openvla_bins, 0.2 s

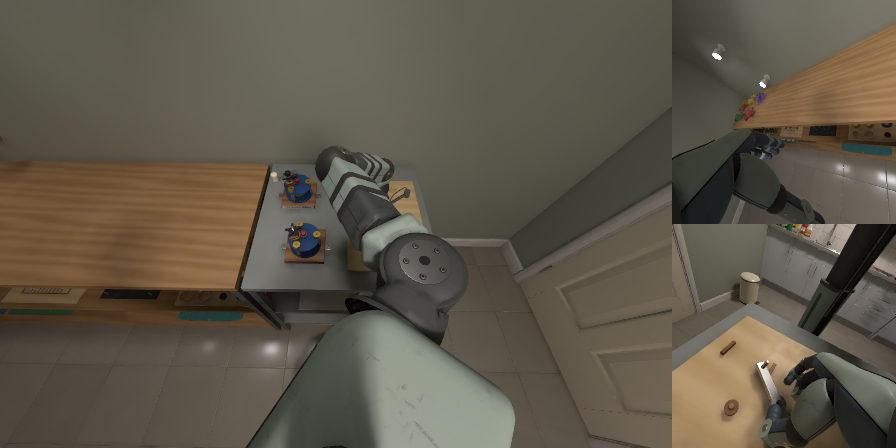R 210 40 824, 42 39 82, -11 92 -39, 18, tips 14 18 90, 14 61 92, 5 37 63, -8 34 55. L -533 201 239, 0 57 82, 81 48 -33, 81, tips 13 10 103, 18 -89 104, 3 -89 105, -11 -90 102. Base. Head -54 55. Camera 734, 0 -57 -82

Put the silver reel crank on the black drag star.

127 131 133 127 127 128 59 128 128 128 128 128 128 128 128 128 128 128 128 128 128 128 128 128 128 255 128 128 128 128 128 128 128 128 128 128 128 128 128 128 128 128 128
